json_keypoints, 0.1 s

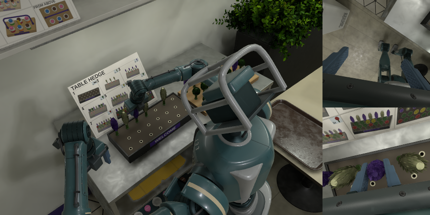R 556 -134 980, 33 -11 -94, -30 -95 0, 30. L 361 297 1184, 1 0 -100, 0 -100 0, 110. Base. Camera -81 519 1897, 41 -57 -71, -84 -53 -6
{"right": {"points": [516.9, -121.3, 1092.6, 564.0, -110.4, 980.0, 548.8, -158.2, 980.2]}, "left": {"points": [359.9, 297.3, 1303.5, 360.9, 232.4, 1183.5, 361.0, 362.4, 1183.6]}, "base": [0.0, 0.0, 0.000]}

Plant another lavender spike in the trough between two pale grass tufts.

{"right": {"points": [516.7, -121.6, 1093.6, 565.8, -103.6, 981.0, 546.8, -164.9, 981.2]}, "left": {"points": [359.7, 297.2, 1303.1, 360.7, 232.2, 1183.1, 360.8, 362.2, 1183.1]}, "base": [0.0, -0.1, 0.000]}
